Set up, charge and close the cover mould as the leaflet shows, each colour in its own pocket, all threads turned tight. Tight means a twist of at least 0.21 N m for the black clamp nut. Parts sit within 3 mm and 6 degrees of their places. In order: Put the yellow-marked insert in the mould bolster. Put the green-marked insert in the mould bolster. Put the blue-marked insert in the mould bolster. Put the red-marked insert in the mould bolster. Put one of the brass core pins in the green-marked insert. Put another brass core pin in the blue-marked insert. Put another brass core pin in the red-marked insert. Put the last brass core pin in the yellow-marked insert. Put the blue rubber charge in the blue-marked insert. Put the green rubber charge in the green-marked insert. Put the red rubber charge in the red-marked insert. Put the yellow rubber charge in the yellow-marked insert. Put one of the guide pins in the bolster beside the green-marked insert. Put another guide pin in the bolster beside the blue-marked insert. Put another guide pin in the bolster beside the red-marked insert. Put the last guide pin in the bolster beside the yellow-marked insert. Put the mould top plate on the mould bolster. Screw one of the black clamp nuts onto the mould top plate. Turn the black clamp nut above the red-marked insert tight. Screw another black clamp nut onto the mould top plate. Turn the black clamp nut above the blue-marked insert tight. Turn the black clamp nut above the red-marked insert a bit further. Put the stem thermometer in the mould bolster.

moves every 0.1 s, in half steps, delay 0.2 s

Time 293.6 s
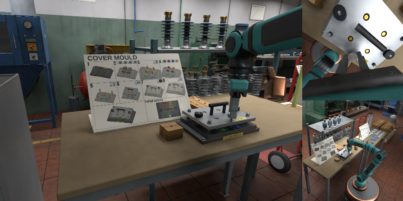C517 R571555398500600500529500596029

R500512498
R500512498
R500510498
hold
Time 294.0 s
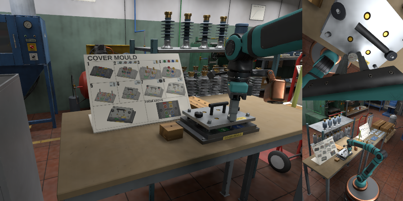C517 R571558398500600500529500596029

hold
R500498498
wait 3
R500498498500500500512
hold
hold
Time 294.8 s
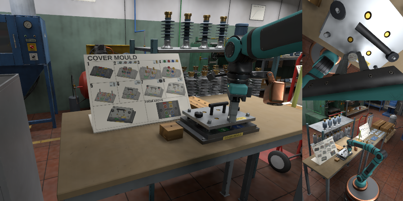C517 R571559398500600500529500596029

hold
hold
R502492500
R502482499500500500506
R504462493
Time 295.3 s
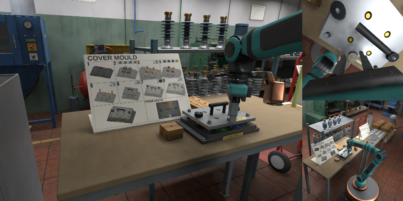C517 R571558398500600500529500596041

R506442485500500500517
R509422469
R513410454502500500524
R519408437
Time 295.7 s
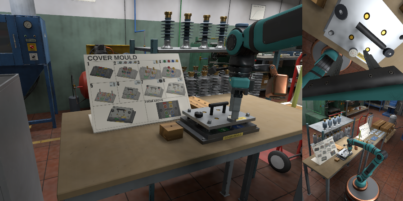C517 R572550396500600500529500596064

R522410425500500500520
R522420425
R520430431498500500506
R517448446
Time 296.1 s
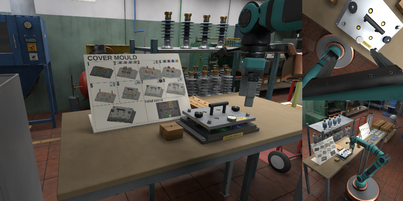C517 R575534384500600500529500596104

R511464463
R507480481
hold
hold
